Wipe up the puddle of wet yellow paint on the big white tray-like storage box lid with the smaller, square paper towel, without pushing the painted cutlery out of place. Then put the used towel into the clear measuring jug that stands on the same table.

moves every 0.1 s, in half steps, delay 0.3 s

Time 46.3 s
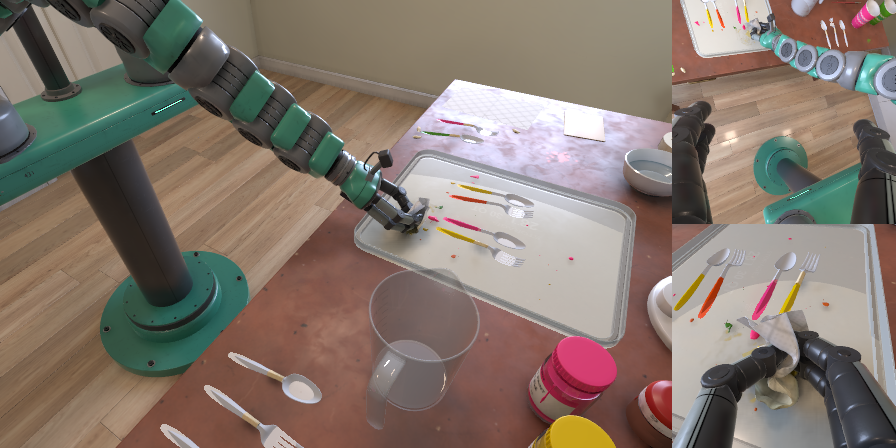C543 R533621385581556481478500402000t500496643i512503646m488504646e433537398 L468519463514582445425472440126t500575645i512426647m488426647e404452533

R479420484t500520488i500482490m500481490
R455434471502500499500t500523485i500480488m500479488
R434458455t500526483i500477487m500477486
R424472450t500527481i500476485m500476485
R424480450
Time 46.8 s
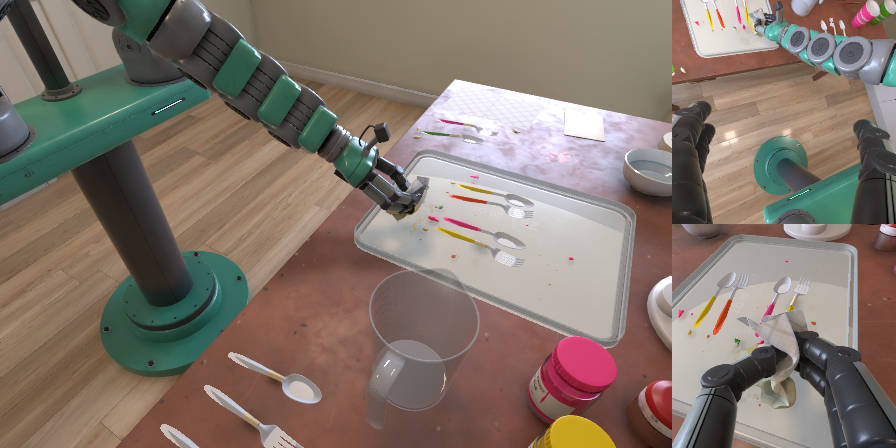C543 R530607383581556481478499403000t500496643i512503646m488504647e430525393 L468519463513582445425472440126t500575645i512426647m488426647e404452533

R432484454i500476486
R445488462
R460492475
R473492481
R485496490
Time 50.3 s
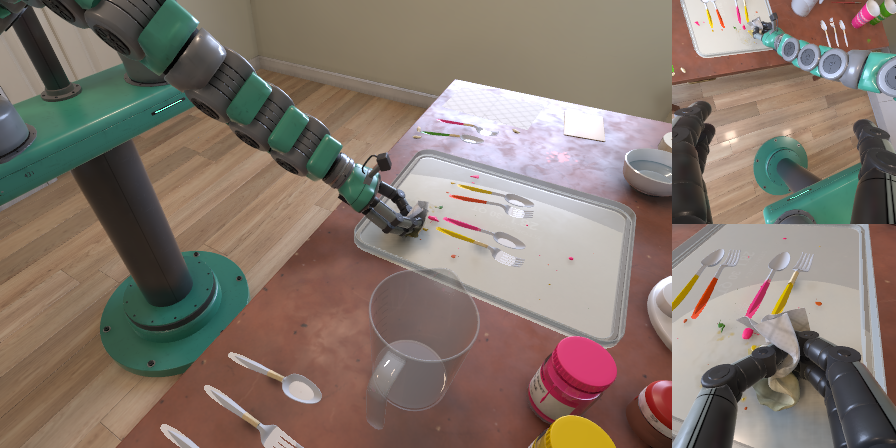C543 R532621383581556481477500403000t500496644i512503647m488504646e432537396 L468519463514582445425472440126t500575645i512426647m488426647e404452533

R510504508
R508504509
R506504510
R506504510
R506504510
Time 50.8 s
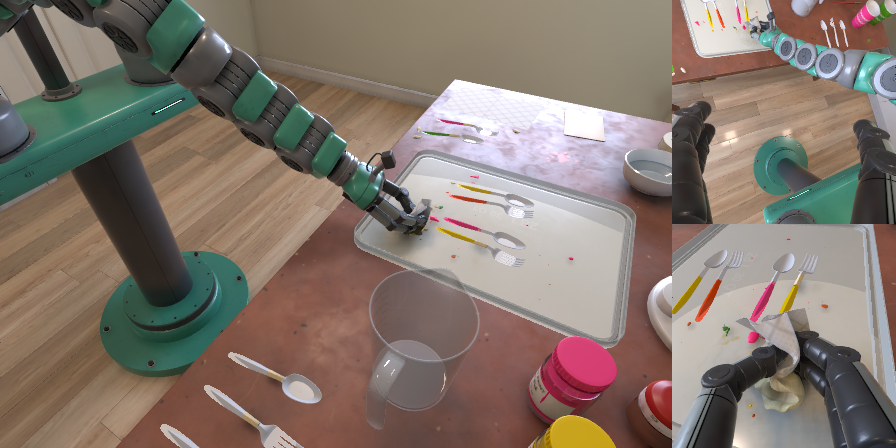C543 R534621385581556481477500403000t500496643i512503646m488504646e434537398 L468519463514582445425472440126t500575645i512426647m488426647e404452532

R506504510
R507504512
R507504512
R507504512
R507504512
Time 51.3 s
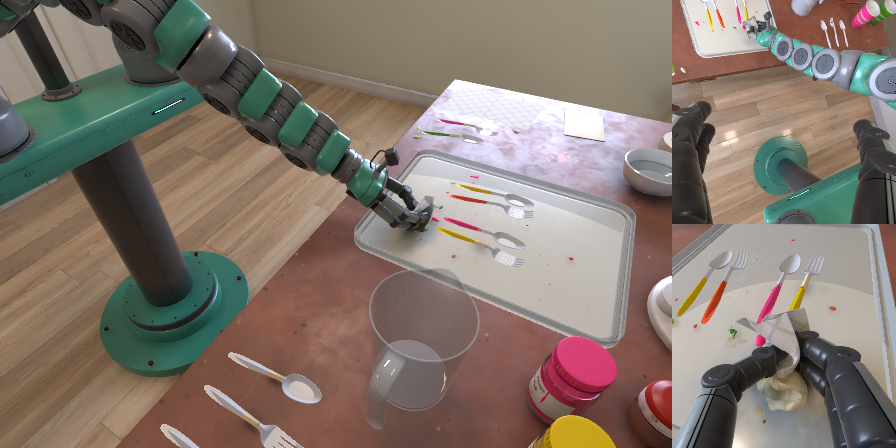C543 R536621387581556481477500403000t500496643i512503646m488504646e435537400 L468519463514582445425472440126t500575645i512426647m488426647e404452532

R507504512
R504504511
R504504511
R507504512
R507504512
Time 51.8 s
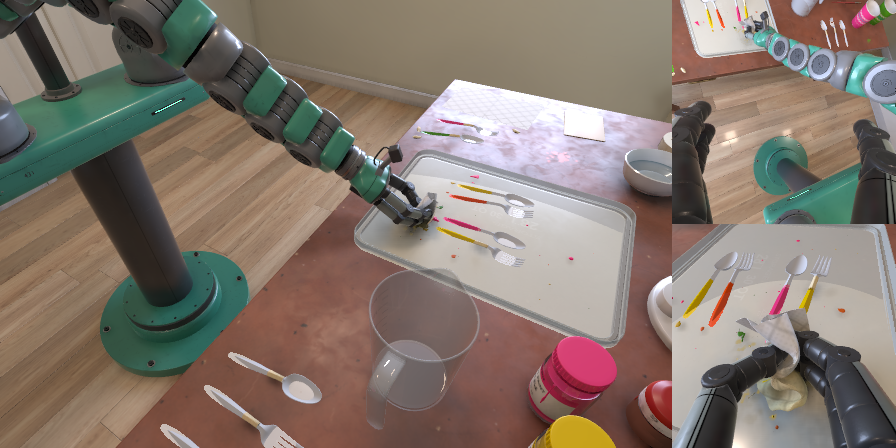C543 R537621389580556481477500403000t500496643i512503646m488504646e436537403 L468519463514582445425472440126t500575645i512426647m488426647e404452532

R505504509500500500500
hold
hold
hold
R501496502
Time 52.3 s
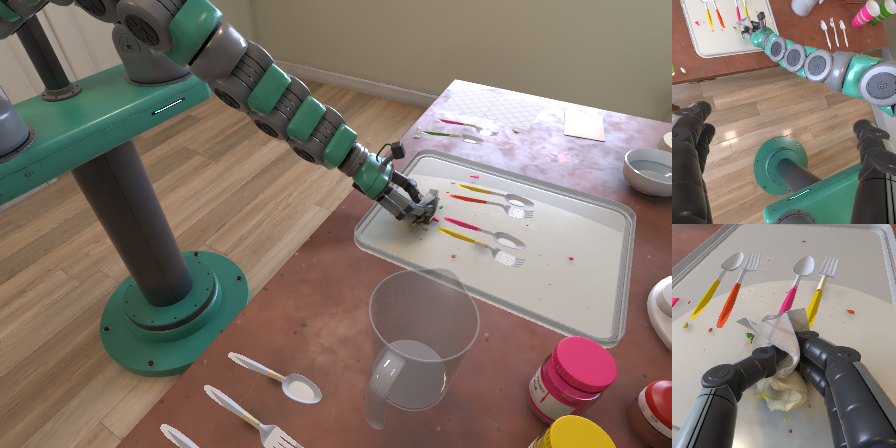C543 R539621392581556481477500403000t500496643i512503646m488504646e438537405 L468519463514582445425472440126t500575645i512426647m488426647e404452532

R502478503
R508466509t500525483i500477486m500477486
R516470523t500520488i500481490m500481490
R523488531t500515492i500485493m500485493
R526508536t500511494i500488494m500488494
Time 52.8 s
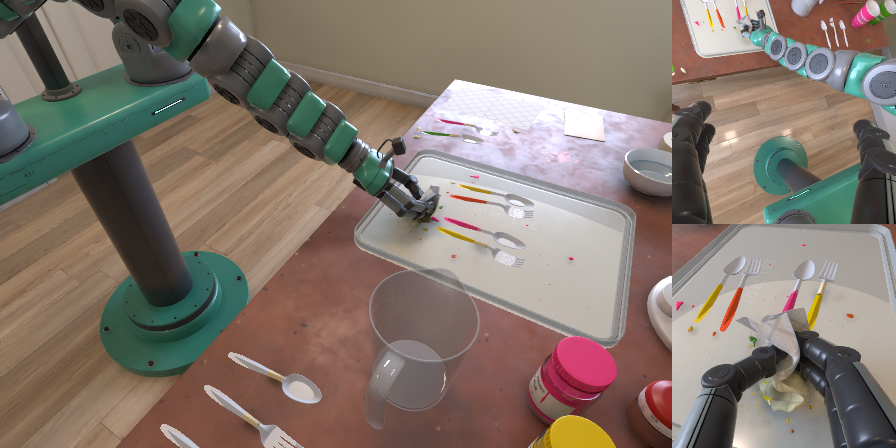C543 R539618392581556481477500403000t500496643i512503646m488504646e438536405 L468519463514582445425472440126t500575645i512426647m488426647e404452533

R522524529
R512530516500502500500t500512494
R506524506
hold
Rt500513493i500487493m500487493
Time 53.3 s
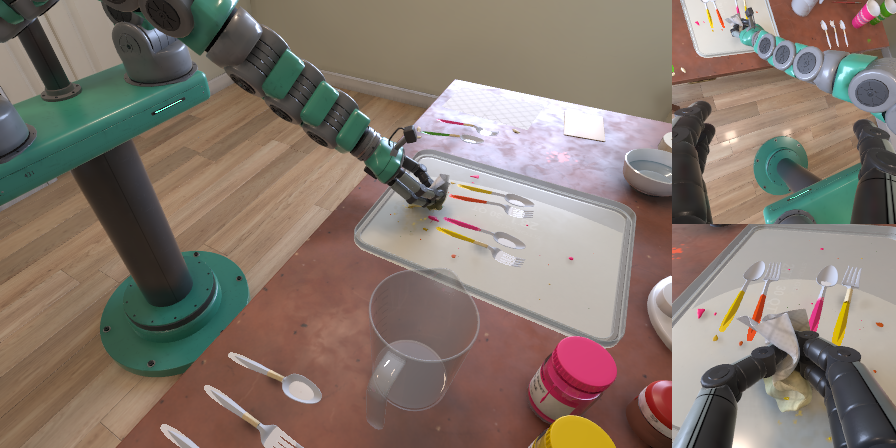C543 R544619400580557481477500403000t500496644i512504647m488504647e442535413 L468519463514582445425472440126t500575645i512426647m488426647e404452532

Rt500516491i500484492m500484492
Rt500519488i500482490m500482490
Rt500522486i500480488m500480488
Rt500525484i500477487m500477487
Rt500527481i500475485m500475485
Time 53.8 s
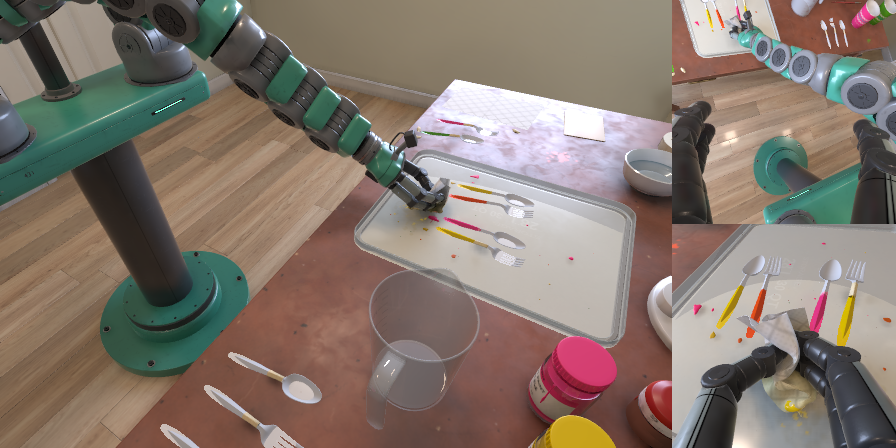C543 R545621400580556481476500403000t500496644i512503647m488504647e443538415 L468519463514582445425472440126t500575645i512426647m488426647e404452532

hold
hold
hold
hold
R498494501
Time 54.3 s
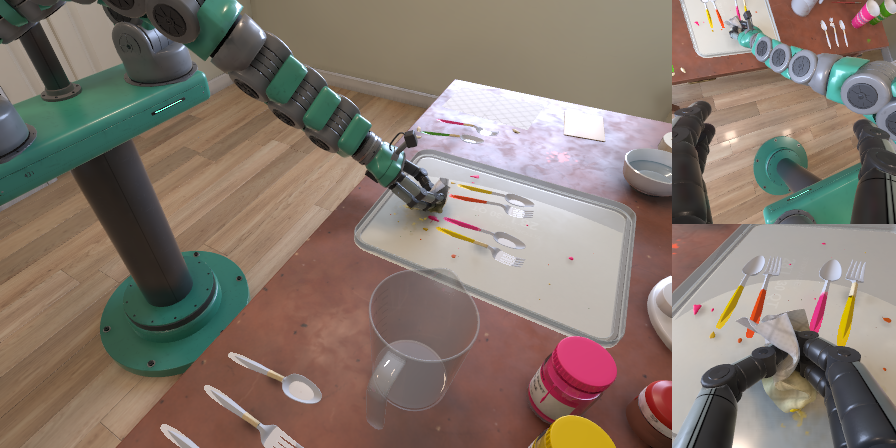C543 R545621400580556481476500403000t500496643i512503646m488504646e443538415 L468519463514582445425472440126t500575645i512426647m488426647e404452532

R497478502
R489466502t500525483i500477486m500477486
R475470505t500520488i500481490m500481490
R464490505t500515492i500486493m500485493
R460512507t500516491i500485492m500485492
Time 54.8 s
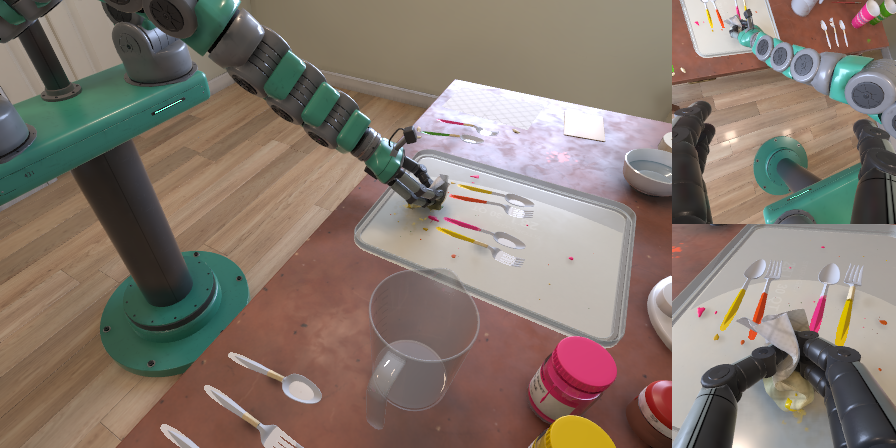C543 R544618400580556481476500403000t500496643i512503646m488504646e443536414 L468519463514582445425472440126t500575645i512426647m488426647e404452533

R466524506t500519489i500482490m500482490
R480532505
R490528503t500513493i500487493m500487493
Rt500512494i500488494m500488494
R500504500
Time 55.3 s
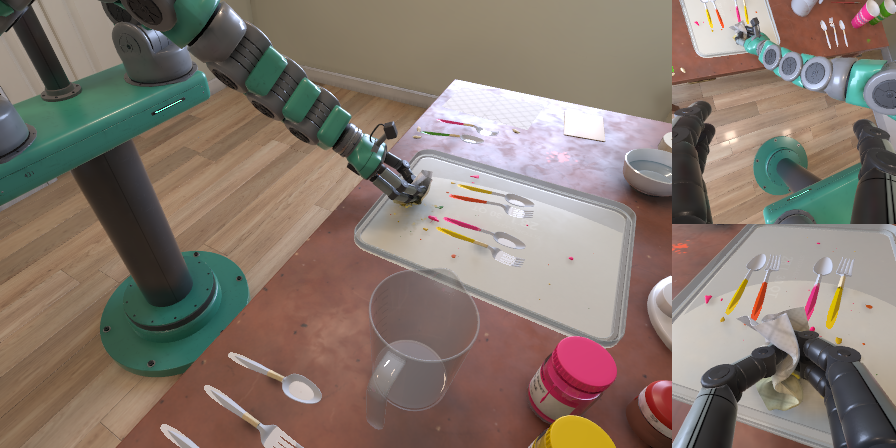C543 R535618402580556481477500403000t500496644i512503647m488504647e437532411 L468519463513582444425472440126t500575645i512426647m488426647e404452533

Rt500515492i500486493m500486493
Rt500518490i500483491m500483491
Rt500521487i500481489m500481489
Rt500523485i500478488m500479488
Rt500526483i500476486m500476486
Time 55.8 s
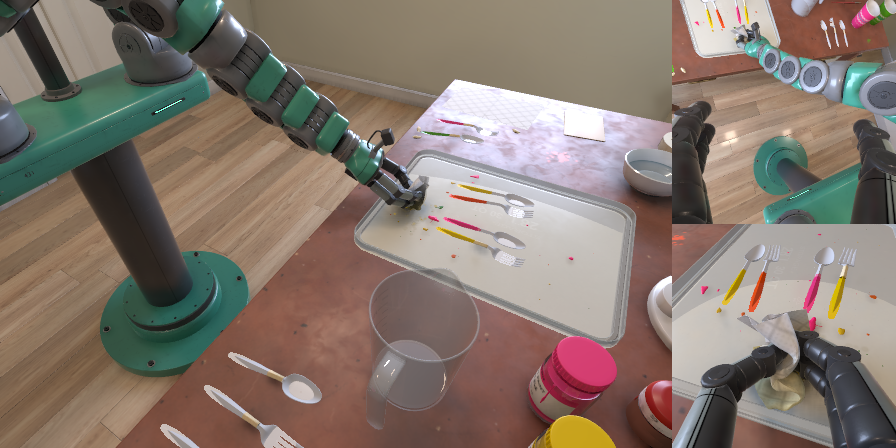C543 R535621402580556481477500403000t500496644i512504647m488504647e437534411 L468519463514582445425472440126t500575645i512426647m488426647e404452533

Rt500527481i500475485m500475485
hold
hold
hold
R498480501
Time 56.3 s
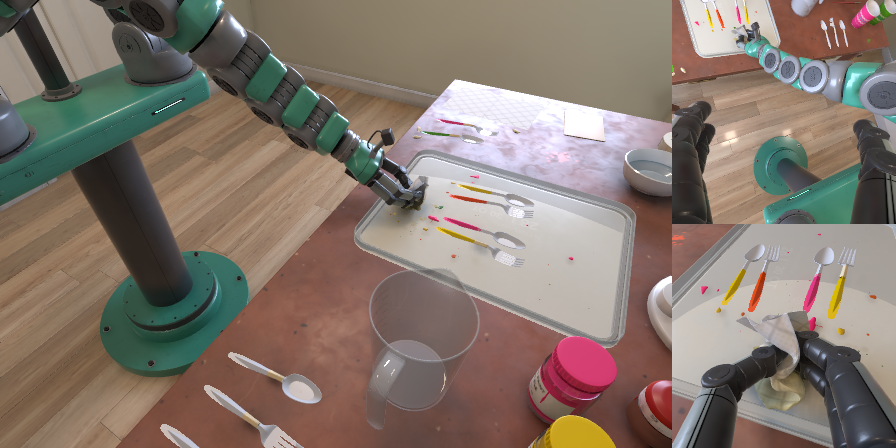C543 R535621402580556481476500403000t500496643i512503646m488504646e437534411 L468519463514582445425472440126t500575645i512426647m488426647e404452533

R497454499
R492430491
R482422478
R464436454
R447462434
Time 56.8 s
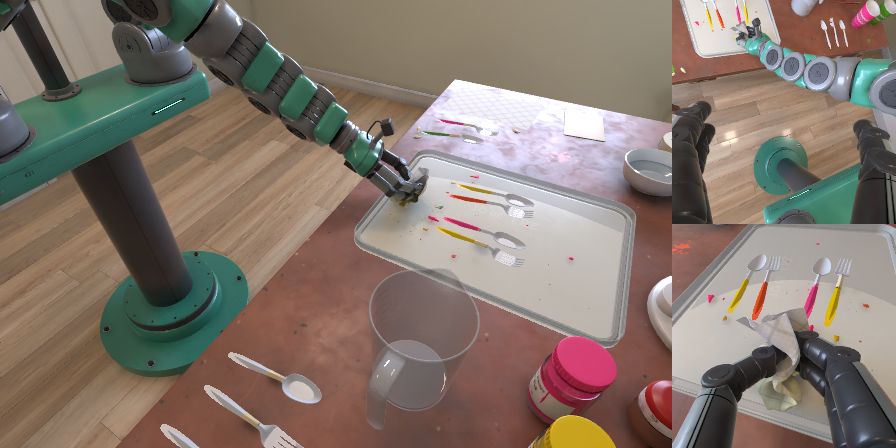C543 R534615402580556481476500403000t500496643i512503646m488504646e437530410 L468519463513582445425472440126t500575645i512426647m488426647e404452533

R438478425500498500500
R436484422
R434490423
R439486424
R445490435
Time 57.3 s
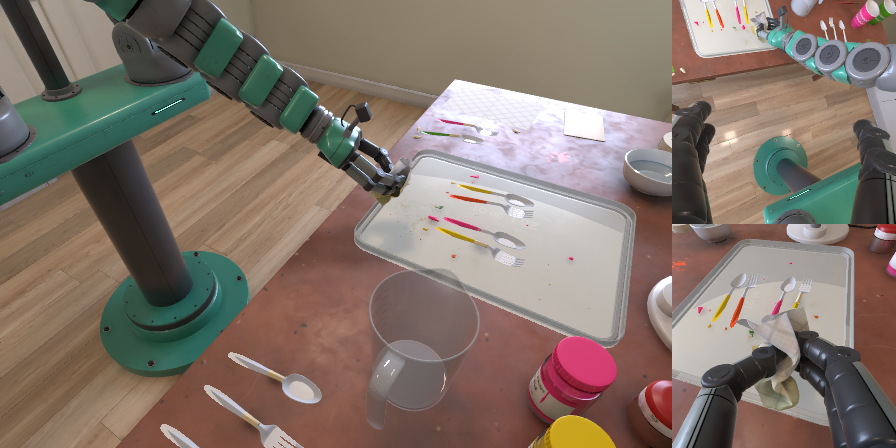C543 R522602388581556481477500403000t500496643i512503646m488504646e425518394 L468519463513582444425471440126t500575645i512426647m488426647e404452533

R454490446
R467492459
R477496472
R489500485t500522486i500479488m500479488
R497500495t500517490i500484491m500484491
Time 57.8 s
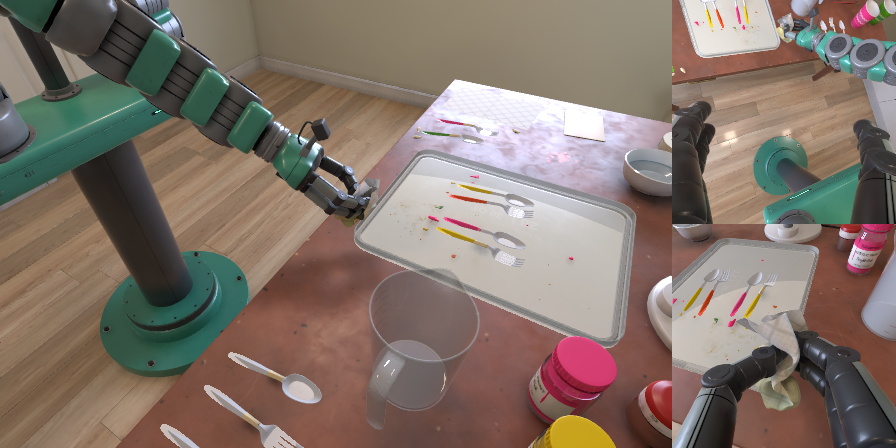C543 R508600372581556481477500403000t500496643i512503646m488504646e409516373 L468519463513582444425471440126t500575645i512426647m488426647e404452533

Rt500512494i500488494m500488494
Rm500489494
Rt500512494i500488494
Rm500488494
hold
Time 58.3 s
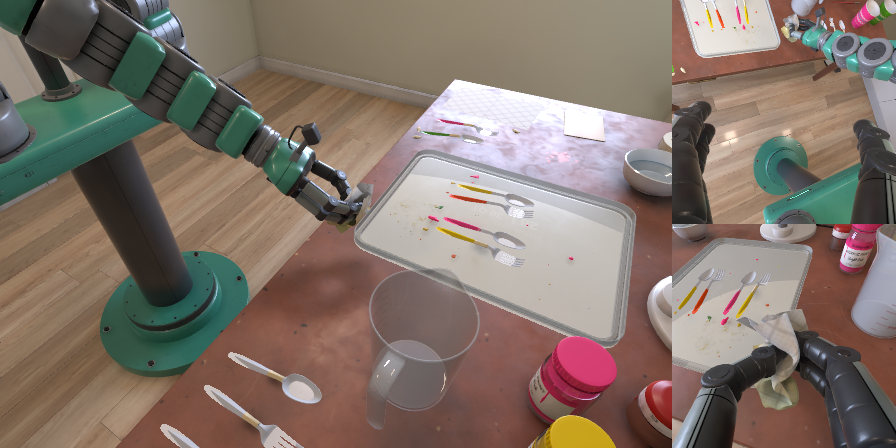C543 R505599368581556481477500403000t500496644i512503647m488504647e406515369 L468519463514582445425472440126t500575645i512426647m488426647e404452533

hold
hold
hold
R504502502
R525508518
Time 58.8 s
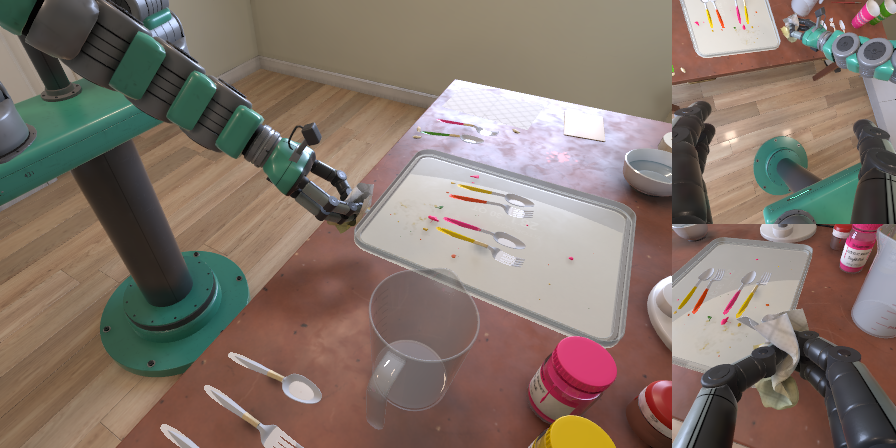C543 R505599368581556481477500403000t500496644i512504647m488504647e406515369 L468519463514582445425472440126t500575645i512426647m488426647e404452533

R551514535
R572518548t500513493i500487493m500487493
R584518553t500516491i500484492m500484492
R586524556499500498500t500519489i500482490m500482490
R586524556t500522486i500479488m500480488
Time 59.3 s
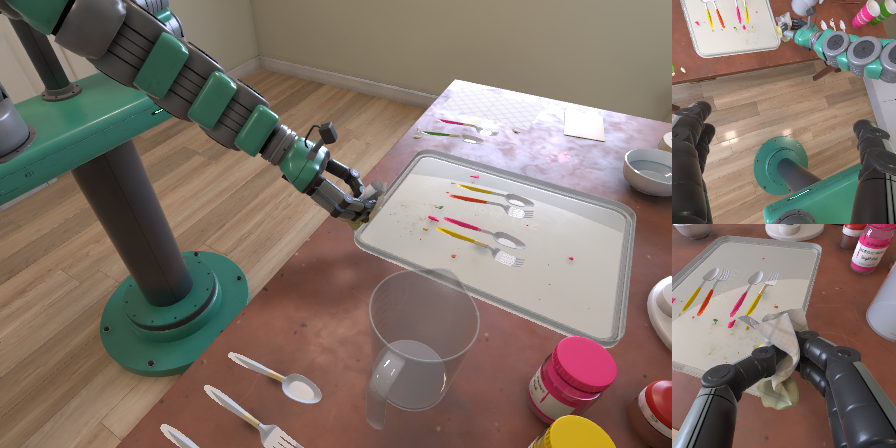C543 R513601373580557482478500403000t500496644i512504647m488504647e411517374 L468519463514582445425472440126t500575645i512426647m488426647e404452532

R575540553t500524484i500477487m500477487
R560554543t500527481i500475484m500475485
R535558524i500475485
R511552507
R500542500
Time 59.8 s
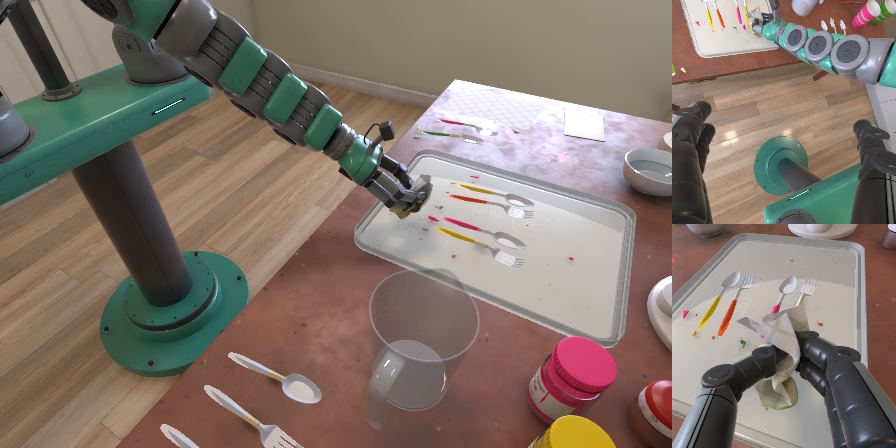C543 R534610387580557482478500402000t500496643i512503647m488504647e431525395 L468519463514582445425472440126t500575645i512426647m488426647e404452532

R497528499
R500512500t500522486i500479488m500479488
Rt500517490i500483491m500483491
Rt500514493i500486493m500486493
Rt500517490i500483491m500483491
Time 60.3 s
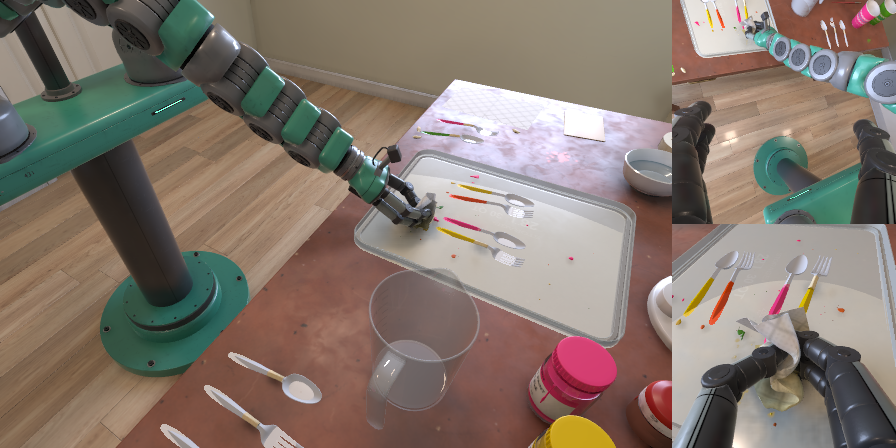C543 R537621389581556482478500402000t500496643i512503647m488504646e436537402 L468519463514582445425472440126t500575645i512426647m488426647e404452532

Rt500520488i500481489m500481490
Rt500523485i500478487m500479488
R504502502t500526483i500476486m500476486
R506502506t500527481i500475484m500475485
R506502510
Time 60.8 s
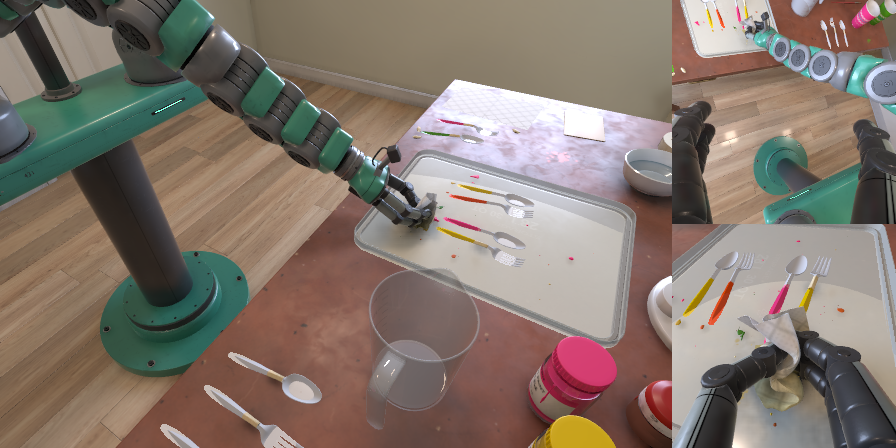C543 R537621389581556482478500402000t500496643i512504647m488504646e435538402 L468519463514582445425472440126t500575645i512426647m488426647e404452533

R506502510i500475485
R506502510502500499500
R506502510
R506502510
R505502509
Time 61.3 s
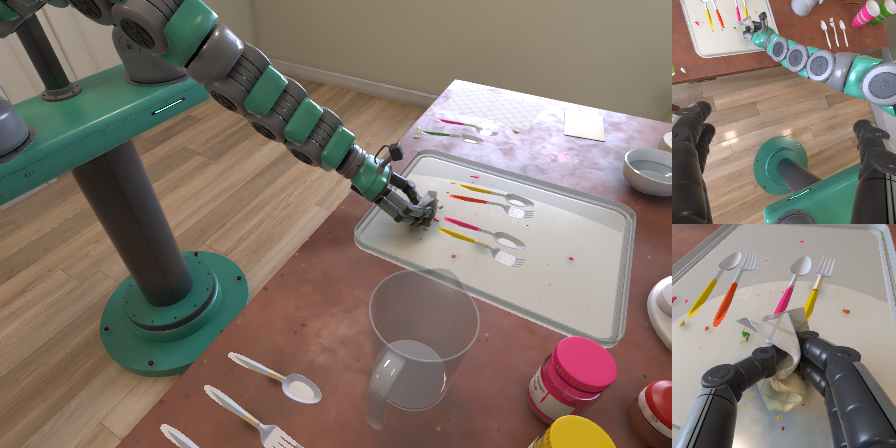C543 R538621391581556481478500403000t500497643i512503647m488504646e436538404 L468519463514582445425472440126t500575645i512426647m488426647e404452532

R503502510
R502502511
R500502512
R500502512
R497502511
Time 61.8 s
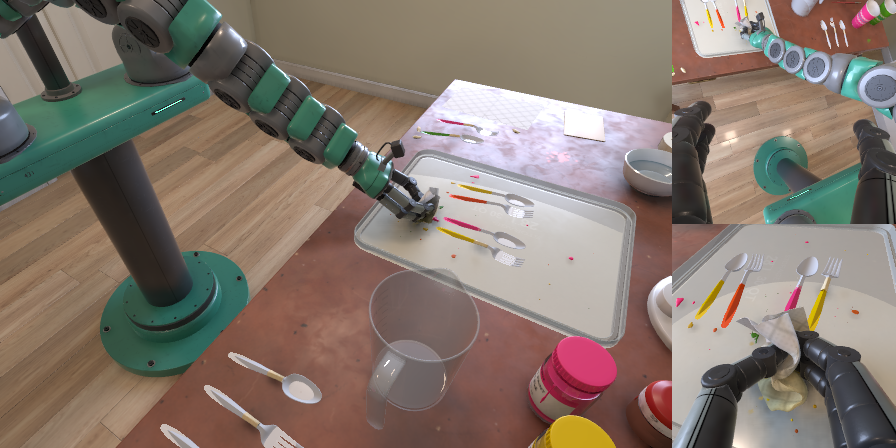C543 R539621393581556482478500403000t500497643i512503647m488504646e437538406 L468519463514582445425472440126t500575645i512426647m488426647e404452532

R496502509
R496502509
R494502510
R493502509
R492502507
